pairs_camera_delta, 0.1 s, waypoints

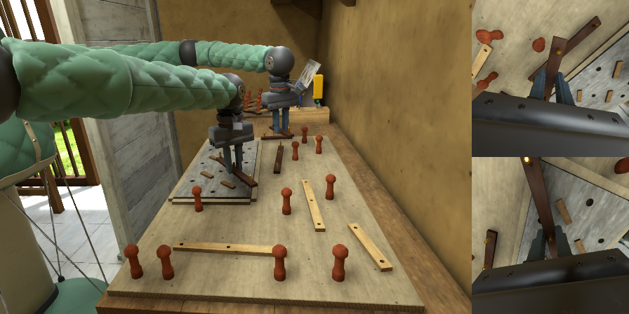R -5 29 779, 7 93 37, -90 23 -38, 19. L 147 -92 919, 8 93 37, -92 21 -32, 19. Camera 387, -7 -92 -37

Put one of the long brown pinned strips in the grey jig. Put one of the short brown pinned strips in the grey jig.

R: position x=-24 y=-10 z=+34 rotation rx=-0.5 ry=-8.0 rz=-2.8 grip=-19 | L: position x=-45 y=-8 z=+34 rotation rx=-0.1 ry=-6.3 rz=-2.0 grip=-18
